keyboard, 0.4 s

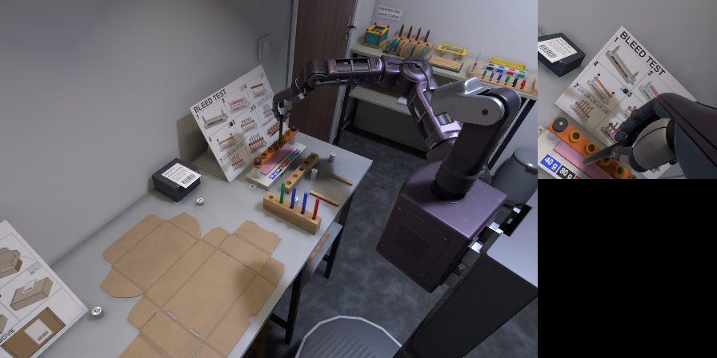R 58 586 917, 0 100 -1, -83 0 55, 4, tips 13 30 105, 20 47 105, 5 46 105, -8 35 50, -18 34 45. Base. Camera 843, 2 69 73, 100 -3 0

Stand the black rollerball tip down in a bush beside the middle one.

> f5 w3 x4
